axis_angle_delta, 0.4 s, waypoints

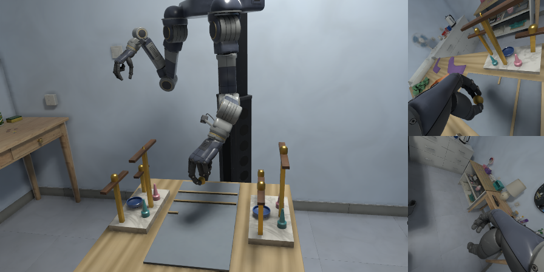R 332 -330 393, 0 0 -100, 100 0 0, 30, tips 15 24 125, 24 70 126, 7 69 125, -10 40 66, -21 39 59. L 366 445 143, 0 1 -100, -100 -8 0, 15, tips 15 -32 124, 24 -62 125, 6 -62 125, -10 -41 57, -22 -41 52. Base. Camera 802 1185 605, -49 -80 -34, -84 54 -5

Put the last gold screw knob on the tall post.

right position: 0.0 0.0 0.0; rotation: 0.81 -0.31 -0.50 0.6; gripper: 3.0; index: 0.1 0.0 0.0; middle: 0.0 0.0 0.0; ring: 0.0 0.0 0.0; little: -0.1 0.0 0.0
left position: 5.3 -5.0 5.9; rotation: -0.02 -0.01 1.00 14.1; gripper: 0.1; thumb: 0.1 -1.3 -0.3; index: -0.1 0.6 -0.2; middle: 0.0 0.7 -0.3; ring: 0.0 -0.2 -0.2; little: 0.0 -0.1 -0.1
base: 0.1 -0.1 0.0
